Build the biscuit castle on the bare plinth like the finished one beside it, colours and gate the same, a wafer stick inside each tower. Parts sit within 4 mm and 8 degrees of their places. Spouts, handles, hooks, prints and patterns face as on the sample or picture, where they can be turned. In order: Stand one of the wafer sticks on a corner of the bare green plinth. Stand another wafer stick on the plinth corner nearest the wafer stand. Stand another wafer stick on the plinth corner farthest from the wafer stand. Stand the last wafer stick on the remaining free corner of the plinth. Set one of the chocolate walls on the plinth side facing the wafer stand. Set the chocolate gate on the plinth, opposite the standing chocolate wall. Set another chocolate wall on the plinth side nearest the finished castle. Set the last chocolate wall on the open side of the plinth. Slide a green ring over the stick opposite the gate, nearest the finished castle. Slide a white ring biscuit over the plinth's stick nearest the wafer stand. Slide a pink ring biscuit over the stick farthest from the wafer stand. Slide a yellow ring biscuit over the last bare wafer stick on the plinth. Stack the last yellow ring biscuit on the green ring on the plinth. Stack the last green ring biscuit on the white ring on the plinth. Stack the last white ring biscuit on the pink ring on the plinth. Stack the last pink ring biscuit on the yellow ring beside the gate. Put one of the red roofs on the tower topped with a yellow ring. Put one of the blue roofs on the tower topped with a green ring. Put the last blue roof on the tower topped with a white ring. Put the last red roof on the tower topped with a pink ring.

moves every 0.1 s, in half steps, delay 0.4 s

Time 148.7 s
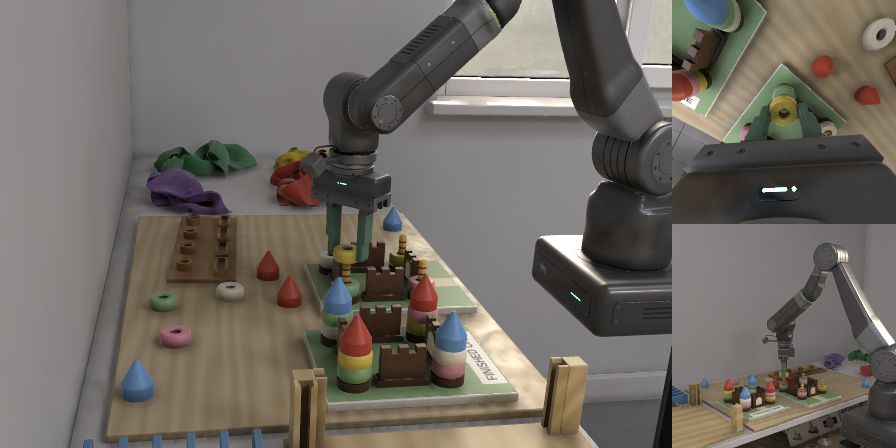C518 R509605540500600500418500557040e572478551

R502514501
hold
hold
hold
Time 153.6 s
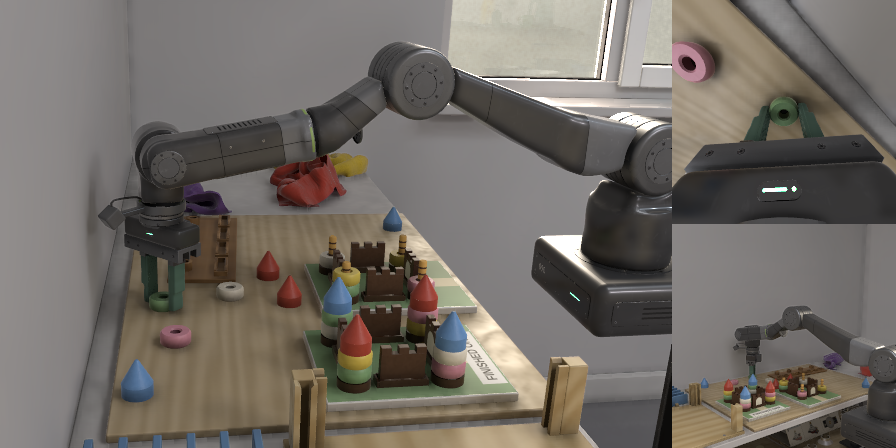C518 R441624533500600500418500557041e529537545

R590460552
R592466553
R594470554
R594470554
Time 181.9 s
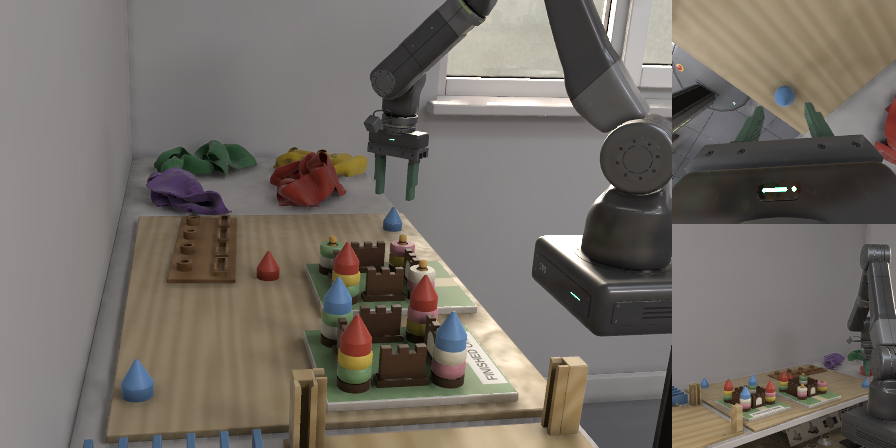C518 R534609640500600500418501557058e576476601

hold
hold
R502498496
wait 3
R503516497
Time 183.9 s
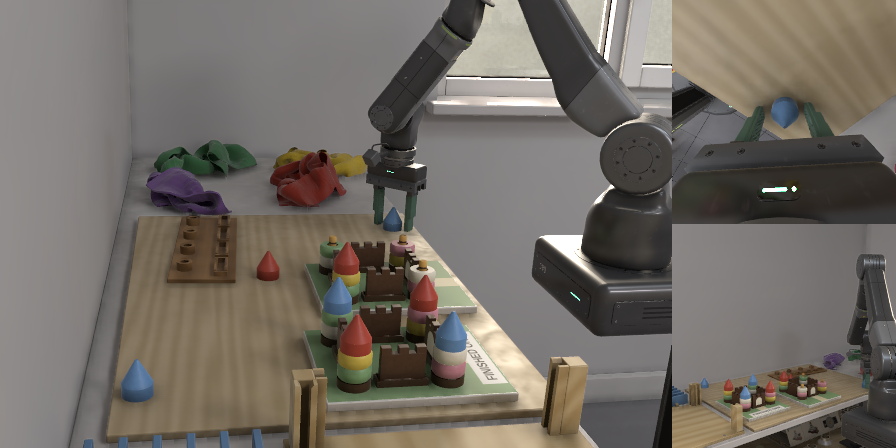C518 R534624640500600500418500557058e565484607

hold
hold
hold
R500480491
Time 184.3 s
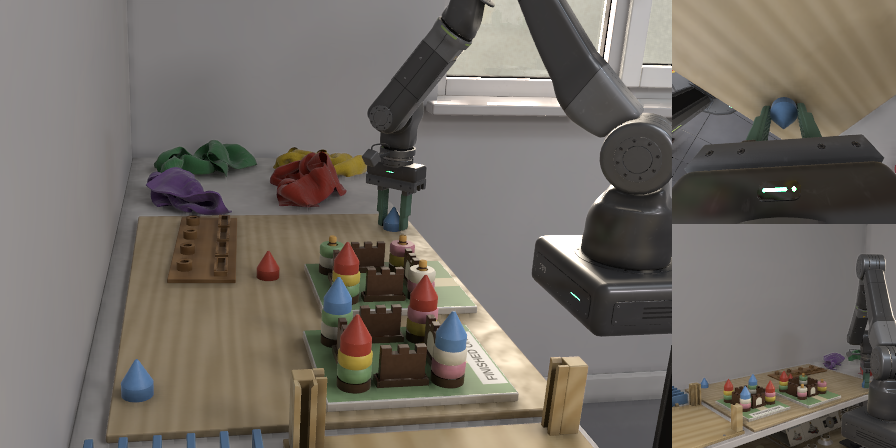C518 R534624640500600500418500557037e565484607

R494462480
R481452450
R469454424
R462458406
R460462400
R458466399499500502500
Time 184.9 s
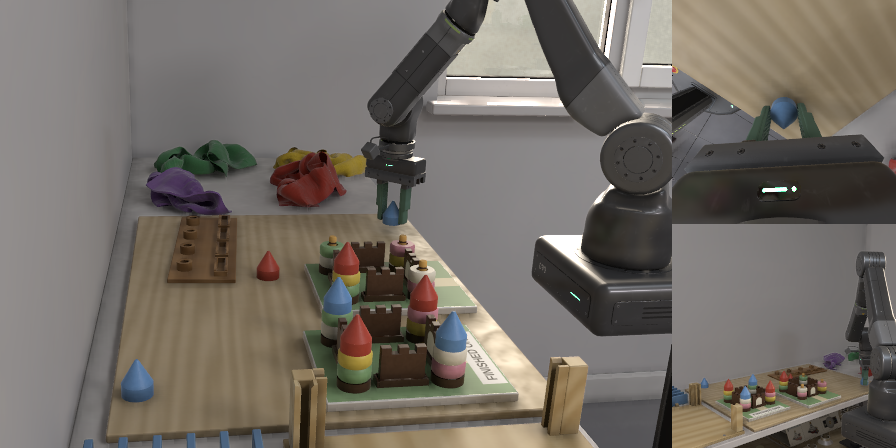C518 R533619637500600500418500557037e567482604

R456470399
R457470397
R459470398
R459470398
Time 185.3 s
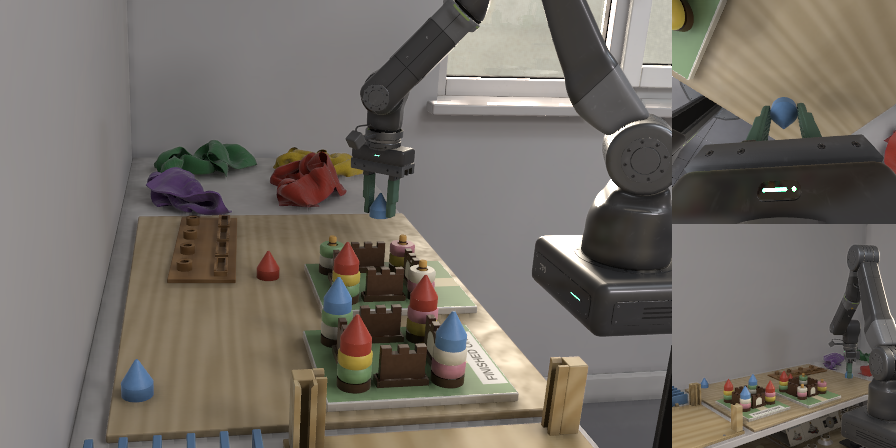C518 R525610617501600500418500557037e570477591

R456472399
R461478403
R466484412
R471492429
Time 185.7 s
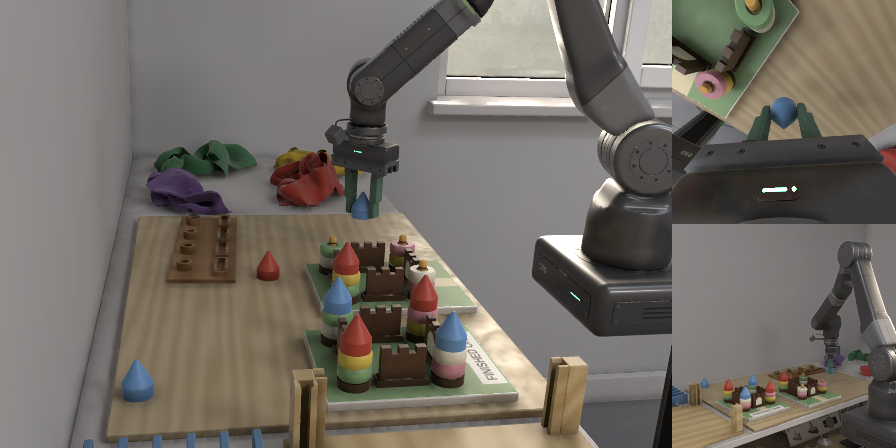C518 R515604595500600500418500557037e572475579

R477502445
R486514467
R496518485
R500512496
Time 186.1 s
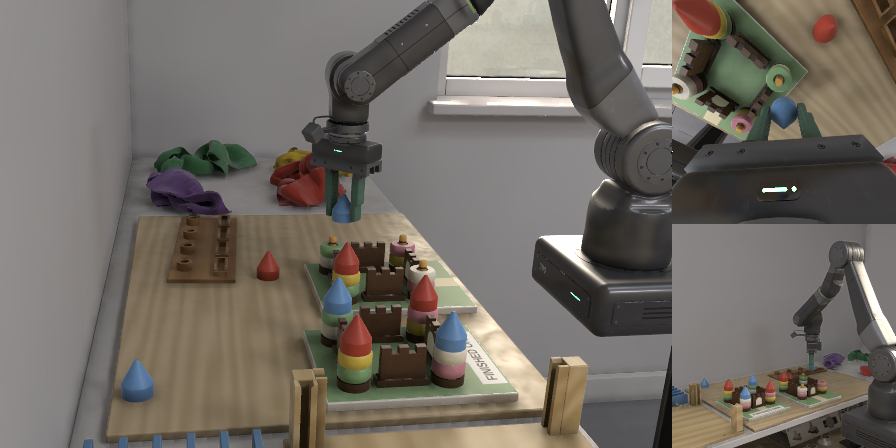C518 R507600576500600500418500557037e571475569

hold
hold
hold
hold
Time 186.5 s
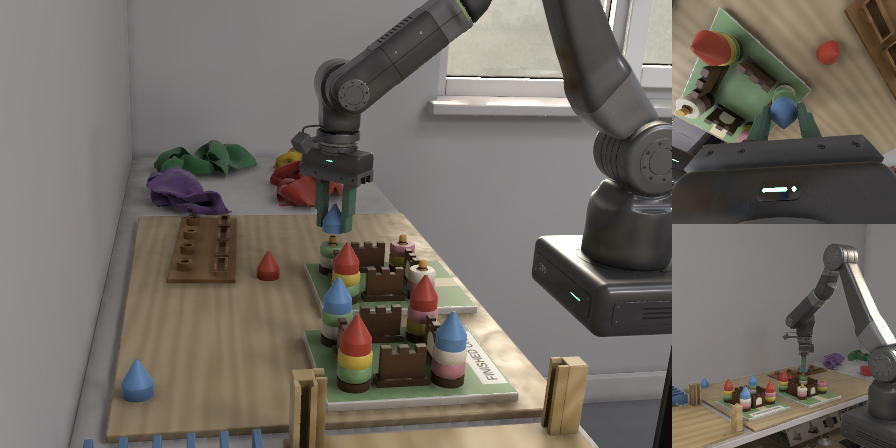C518 R504603569500600500418500557037e568477565

hold
R503500503
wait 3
R502508501
R502518501
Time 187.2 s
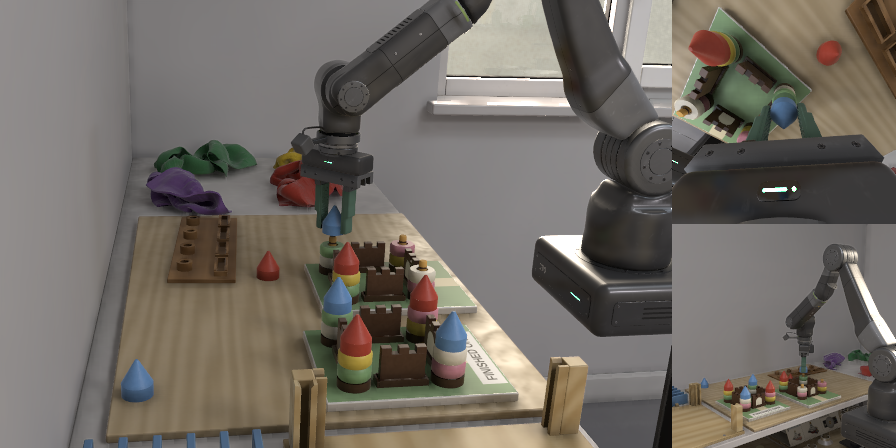C518 R504604570500600500418500557037e568478565

R502524501
R500522500500500500511
R502514501
hold
hold
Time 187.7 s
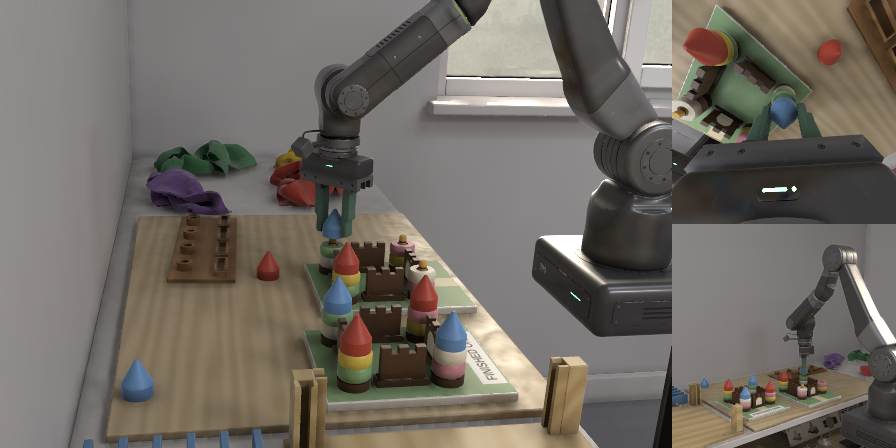C518 R504606570500600500418500557037e567479565

hold
hold
hold
hold
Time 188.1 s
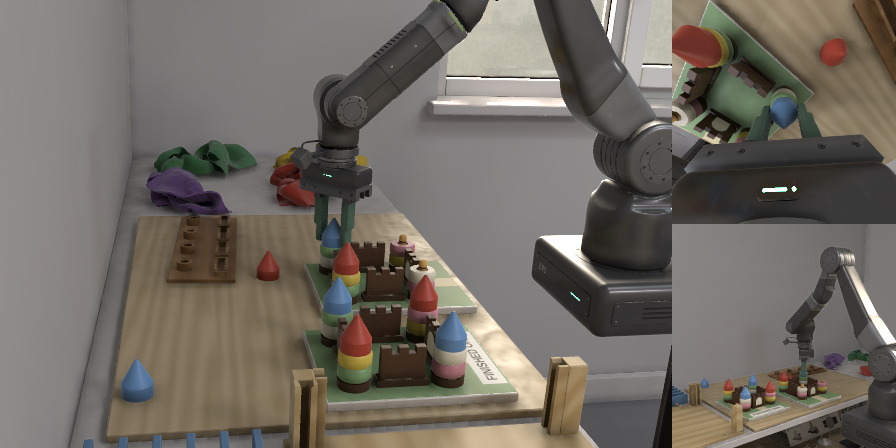C518 R504609570500600500418500557037e565480565

R501478498
R499454497500500500510
R494426489499500502500
R487412474497500503500
R472422445494500504500
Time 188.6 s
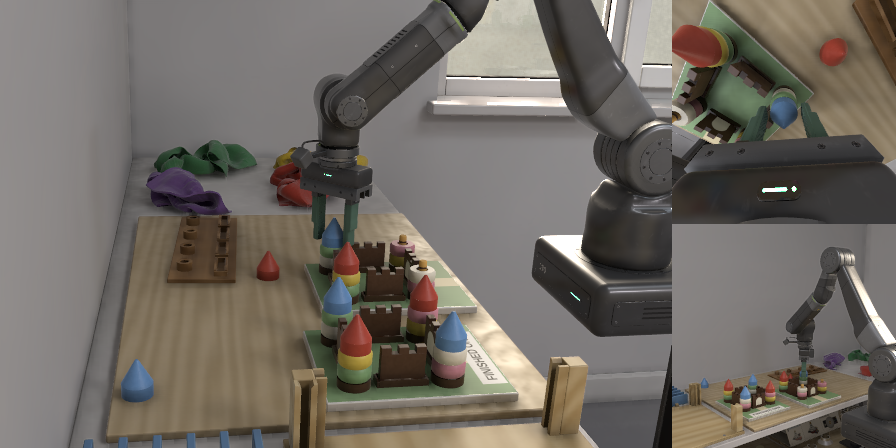C518 R504609570500600500418500557048e565480565

R457444421494500504500
R446470403491500505500
R443490399490500507500
R443502399490500507500
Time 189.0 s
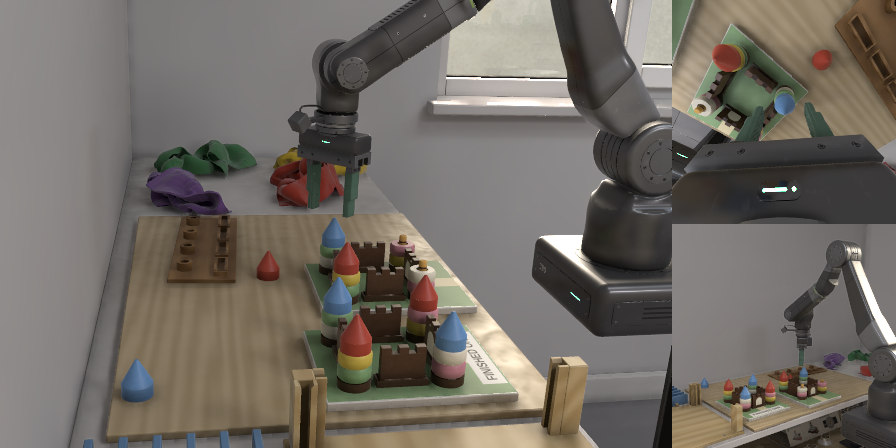C518 R502595567499600499418500557058e572475565

R443506399490500507500
R444510397490500508500
R443510399490500508500
R445510400490500507500
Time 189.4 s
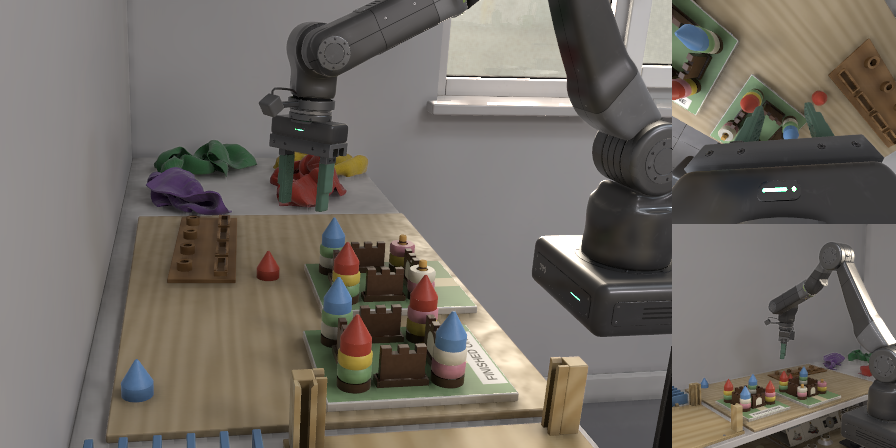C518 R490588546495600493418500557058e571477559

R445510400490500507500
R443510399490500508500
R443508399490500508500
R443508399490500507500
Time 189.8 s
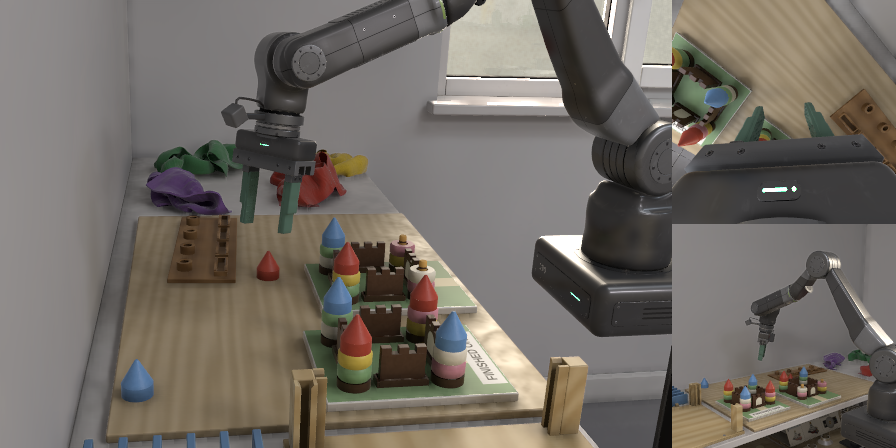C518 R477590524490599486418500557058e563485549

R443510399489500506500
R444514402488500508500
R445518404490500508500
R449524411492500507500
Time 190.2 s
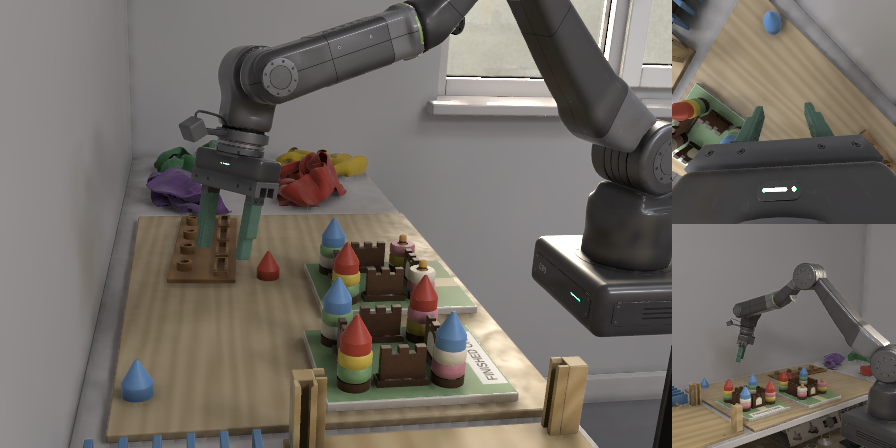C518 R466592505486597480418500557058e556495540

R456534423493500506500
R467546443493500506500
R476552461494500504500
R487546481
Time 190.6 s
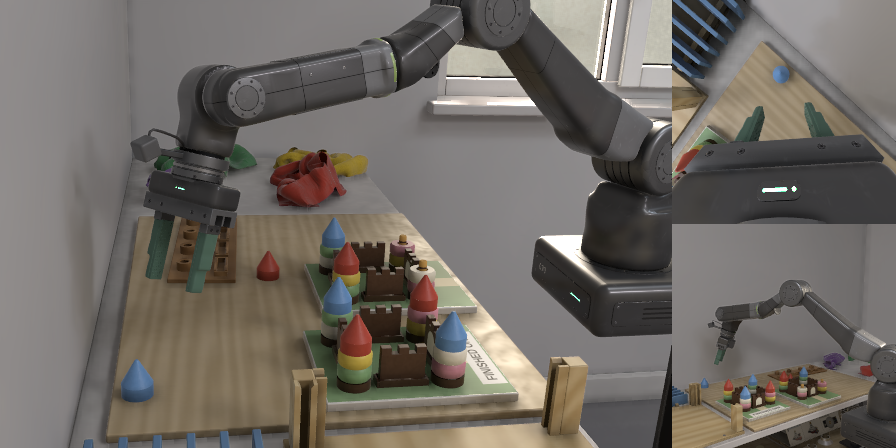C518 R453596481481594473418500557058e548511529

R496534494
R500516500
hold
hold
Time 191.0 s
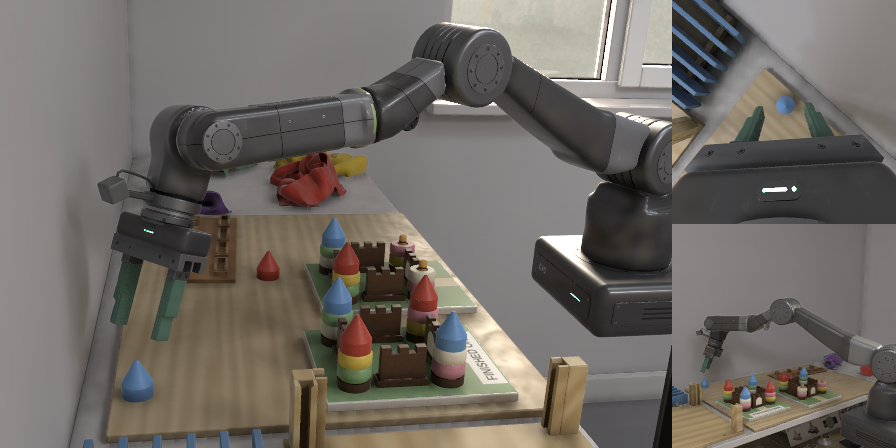C518 R446606469479593470418500557058e543528522

hold
hold
hold
R502496505
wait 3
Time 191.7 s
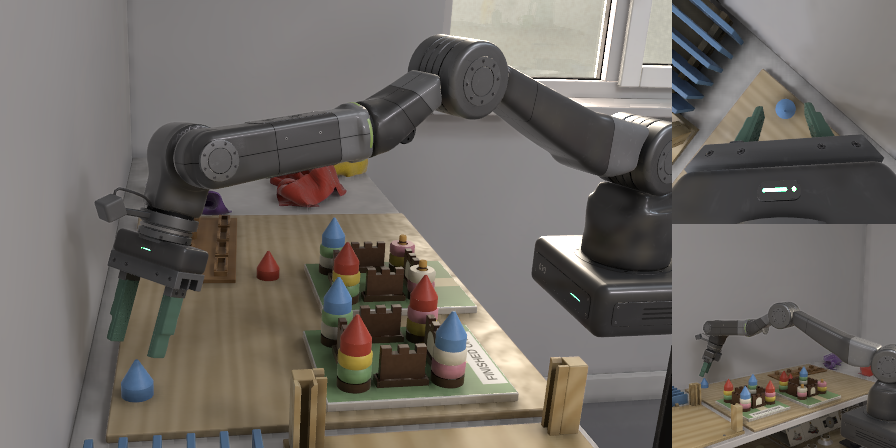C518 R446609468479593469418500557058e542532521

R501516503
R503534503
R503552503
R501554503
